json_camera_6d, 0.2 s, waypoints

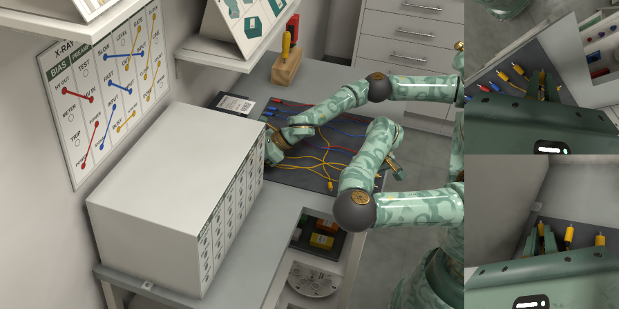R 43 29 1560, -76 54 36, -8 -64 77, 12. L 369 85 1439, -7 65 76, -91 26 -31, 12. Base. Camera 1891, 0 -76 -65
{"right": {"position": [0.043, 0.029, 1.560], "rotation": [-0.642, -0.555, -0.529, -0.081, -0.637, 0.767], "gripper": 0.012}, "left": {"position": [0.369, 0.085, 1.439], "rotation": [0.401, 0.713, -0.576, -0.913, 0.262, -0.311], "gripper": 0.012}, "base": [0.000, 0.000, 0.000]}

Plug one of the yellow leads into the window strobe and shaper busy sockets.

{"right": {"position": [0.042, 0.029, 1.560], "rotation": [-0.643, -0.555, -0.529, -0.081, -0.637, 0.767], "gripper": 0.000}, "left": {"position": [0.369, 0.084, 1.439], "rotation": [0.401, 0.713, -0.576, -0.914, 0.262, -0.311], "gripper": 0.000}, "base": [0.000, 0.000, 0.000]}
